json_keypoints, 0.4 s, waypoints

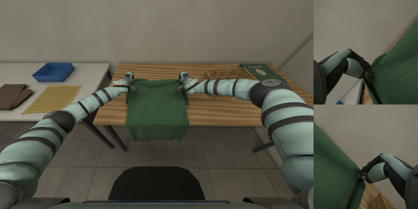R 701 -168 183, 57 1 -82, 82 10 57, 0, tips 17 30 105, 18 43 106, 4 37 105. L 699 170 183, 58 0 -82, -81 8 -57, 0, tips 10 -30 105, 18 -43 106, 3 -44 108. Base. Head 0 48. Camera 97 0 646, 63 0 -78, 0 -100 0
{"right": {"points": [632.6, -169.0, 281.1, 693.0, -169.4, 177.0, 709.4, -167.4, 188.4], "thumb": [16.6, 29.9, 104.5], "index": [18.3, 42.6, 105.6], "middle": [3.6, 37.3, 105.3]}, "left": {"points": [629.5, 169.2, 281.3, 690.4, 170.6, 177.4, 707.0, 168.9, 189.1], "thumb": [10.1, -30.3, 104.8], "index": [18.0, -42.5, 105.6], "middle": [3.1, -44.1, 108.1]}, "base": [0.0, 0.0, 0.000], "head": [-0.001, 0.837]}

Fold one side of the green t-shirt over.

{"right": {"points": [633.9, -168.7, 281.0, 694.2, -169.0, 176.8, 710.5, -167.1, 188.1], "thumb": [17.7, 65.0, 84.9], "index": [13.9, 16.2, 89.5], "middle": [4.8, 25.7, 97.4]}, "left": {"points": [630.9, 169.2, 280.4, 691.8, 170.6, 176.5, 708.1, 169.0, 187.9], "thumb": [17.6, -68.0, 83.1], "index": [14.9, -18.9, 91.9], "middle": [4.8, -26.6, 97.7]}, "base": [58.8, -1.4, -0.002]}
